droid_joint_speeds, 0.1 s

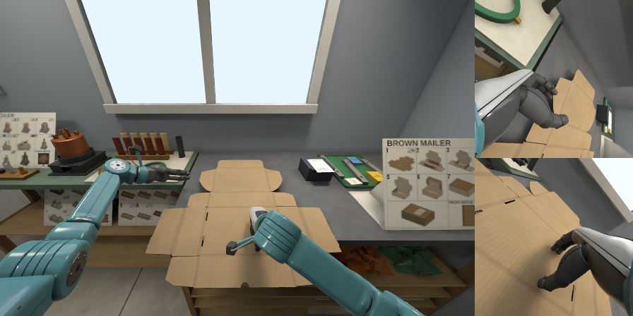R joints 53 15 -52 118 4 -102 54, 534 -56 819, 15 0 -99, 99 1 15, 68, tips 13 5 124, 21 87 126, 4 89 125. L joints 73 19 -8 42 74 -74 58, 741 209 900, 9 -99 -6, -70 -10 71, 50, tips 15 -14 124, 21 -79 125, 4 -79 125. Torso joints 180. Base. Head 0 29. Camera 215 0 1260, 88 0 -48, 0 -100 0

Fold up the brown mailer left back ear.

[0.00, 0.00, 0.00, 0.00, 0.00, 0.00, 0.00, 0.46, 0.000, 0.000, 0.000, 0.000, 0.000, 0.000, -0.002, 0.009, -0.002, 0.00, 0.00, 0.00, 0.00, 0.00, 0.00, 0.00, 0.47, 0.000, 0.000, 0.000, 0.000, 0.000, 0.000, 0.000, 0.000, 0.000, 0.000, 0.000, 0.000, 0.00, 0.00, 0.00]
